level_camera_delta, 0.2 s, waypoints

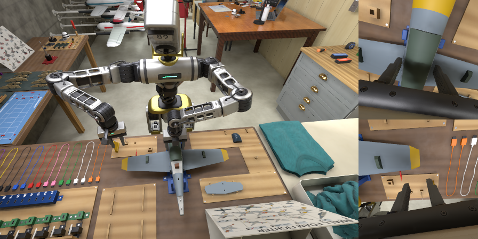R -290 674 482, 0 100 0, -96 0 -28, 36. L -20 735 502, 0 100 -1, 99 0 10, 68. Base. Camera 851, 0 72 69, 100 0 0

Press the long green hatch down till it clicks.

R500501501499501500500 L500495500500500500500 B500500500
